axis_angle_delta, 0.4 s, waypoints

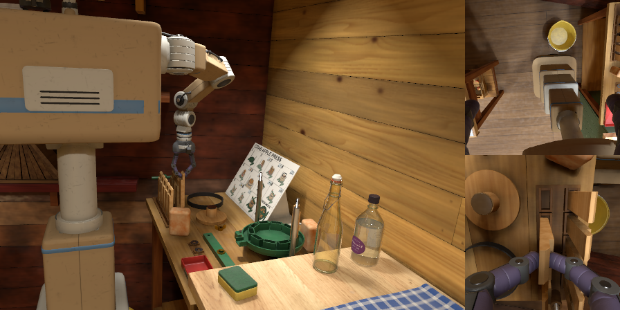R 378 -384 996, 2 0 -100, 1 100 0, 4, tips 0 -9 145, 0 11 146. L 391 123 1493, 0 0 -100, 0 -100 0, 126, tips 0 75 146, 0 -74 147. Base. Camera -1060 -62 1476, 91 -34 -25, -33 -94 6

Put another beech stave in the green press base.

right position: -7.8 -4.4 4.7; rotation: 0.02 0.02 -1.00 33.2; gripper: 0.0; thumb: 0.0 1.9 -1.0; index: 0.0 -2.8 -1.6
left position: -0.1 -0.1 0.0; rotation: -0.49 -0.86 0.11 0.1
base: 0.0 0.0 0.0
